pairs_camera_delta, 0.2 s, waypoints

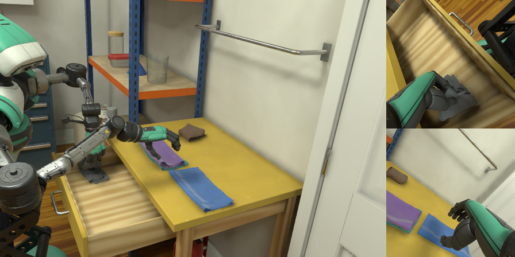R -95 77 1195, 37 74 55, 81 -55 20, 51, tips 15 14 125, 21 79 125, 4 79 125, -13 80 122, -27 82 109. L -440 127 1453, -30 62 73, -38 -78 50, 2, tips 17 -37 126, 22 -55 127, 4 -53 127, -13 -47 122, -28 -49 109. Base. Camera 1515, 7 -92 -38

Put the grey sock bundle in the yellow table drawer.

R: position x=+0 y=+0 z=+0 grip=+1 thumb thumb_x=+0 thumb_y=+0 thumb_z=+0 index index_x=+0 index_y=+0 index_z=+0 middle middle_x=+0 middle_y=+0 middle_z=+0 ring ring_x=+0 ring_y=+0 ring_z=+0 little little_x=+0 little_y=+0 little_z=+0 | L: position x=+5 y=+14 z=-5 grip=-2 thumb thumb_x=+0 thumb_y=-27 thumb_z=-10 index index_x=-2 index_y=+15 index_z=-6 middle middle_x=+0 middle_y=+9 middle_z=-4 ring ring_x=+0 ring_y=+0 ring_z=+0 little little_x=+0 little_y=+0 little_z=+0 | base forward=+0 left=+0 turn_left=+0.0
